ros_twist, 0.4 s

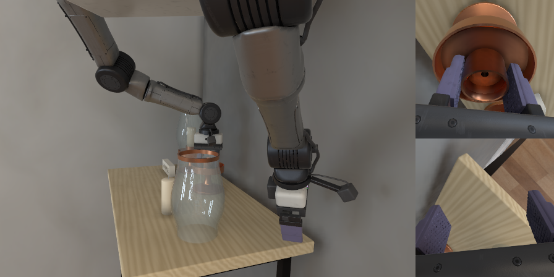R 35 -301 92, 39 -16 -91, -89 18 -42, 94. L 417 -53 100, 0 0 -100, -6 100 0, 48. Base. Camera -573 -208 351, 97 16 -16, 16 -99 2

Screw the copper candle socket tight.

right_twist: {linear: {x: 0.000, y: 0.000, z: 0.000}, angular: {x: 0.00, y: 0.00, z: 0.00}}
right_gripper: {position: 0.094}
left_twist: {linear: {x: 0.000, y: -0.001, z: 0.000}, angular: {x: 0.00, y: 0.00, z: -2.10}}
left_gripper: {position: 0.038}
cmd_vel: {linear: {x: 0.000, y: 0.000}, angular: {z: 0.000}}
